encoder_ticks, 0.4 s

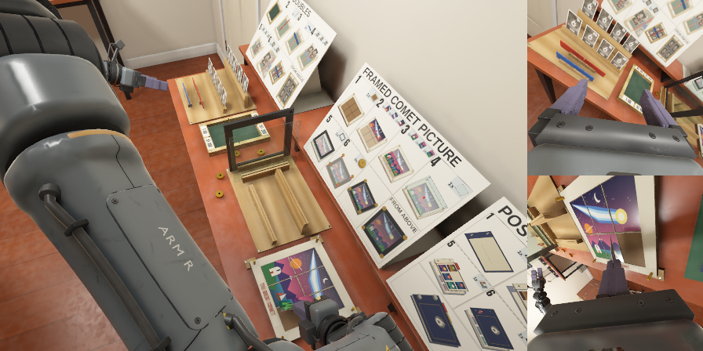R joints -25 71 -21 78 -45 33 -79, 221 -470 72, 13 64 -75, -42 -65 -63, 0. L joints -38 32 8 115 -19 -12 -127, 394 327 172, 80 -26 -53, -8 -94 34, 94. Torso joints 604. Base. Camera 19 -565 807, 43 45 -78, 71 -70 -1
1763,2860,1813,2940,1537,2420,1145,0,1616,2417,2136,3362,1837,1906,598,94,604,0,0,2048

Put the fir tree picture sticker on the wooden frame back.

1817,2840,1768,2887,1497,2419,1140,0,1616,2417,2136,3361,1837,1906,598,94,604,0,0,2048
